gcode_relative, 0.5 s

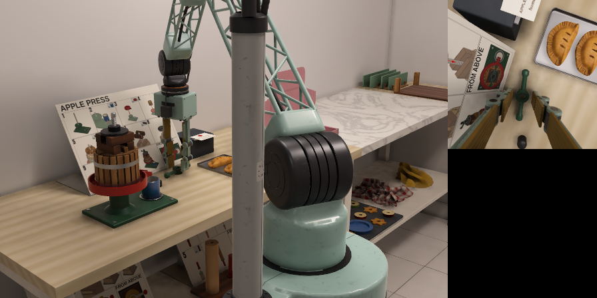R 812 -288 40, 0 0 -100, -96 -27 0, 48. Base. Camera -640 832 683, 70 -64 -31, -68 -73 -1

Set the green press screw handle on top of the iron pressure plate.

G91 G1 X0.1 Y0.0 Z-8.4 A0.1 B0.3 C0.0 S0.1
